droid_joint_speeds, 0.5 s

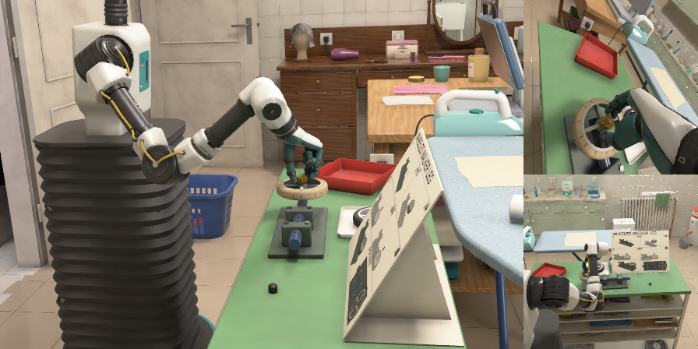R joints 39 22 98 48 -101 -32, 559 -274 110, 0 0 -100, 69 73 -1, 32, tips 15 23 125, 24 70 126, 6 69 125, -9 40 59, -22 41 53. Torso joints 281. Base. Camera 727 -1840 588, -16 94 -29, 99 15 -4

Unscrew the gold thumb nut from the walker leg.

[-0.14, -0.62, 0.20, -1.77, 0.08, 1.38, 0.59, -0.001, 0.004, 0.000, -0.002, -0.002, -0.001, 0.000, 0.000, 0.000, 0.000, 0.000, 0.009, 0.001, -0.003, 0.010, 0.000, 0.000, 0.000, 0.000]
